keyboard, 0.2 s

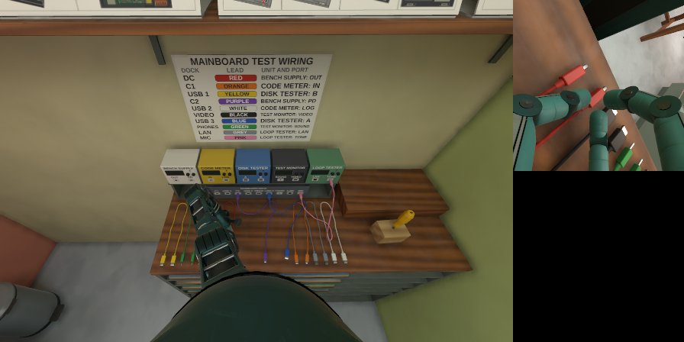R -136 794 266, 8 70 -70, -82 -36 -45, 15, tips 0 -18 150, 13 7 149, -13 7 150. Base. Head 0 50. Camera 832, 0 77 64, 100 0 0

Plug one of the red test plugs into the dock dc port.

> a3 f13 s4 thumb 0 -4 2 index 5 3 3 middle -3 2 3
